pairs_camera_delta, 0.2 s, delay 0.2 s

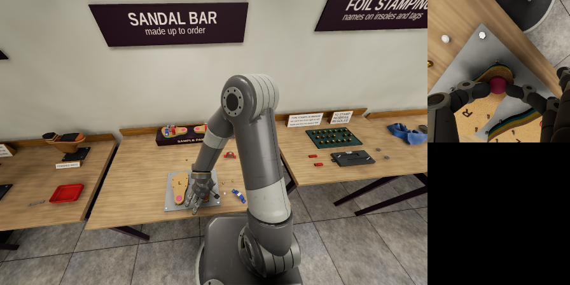R -54 305 831, 0 65 76, -69 55 -47, 23, tips 0 -25 158, 30 106 171, 0 21 160, -30 105 171. Base. Camera 1701, 0 -65 -76

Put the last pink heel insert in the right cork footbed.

position x=+0 y=+3 z=+3 rotation rx=+0.1 ry=+0.0 rz=+0.0 grip=-2 thumb thumb_x=+0 thumb_y=+1 thumb_z=+0 index index_x=+0 index_y=+0 index_z=+0 middle middle_x=+0 middle_y=-1 middle_z=+0 ring ring_x=+0 ring_y=+0 ring_z=+0 | base forward=+0 left=+0 turn_left=+0.0
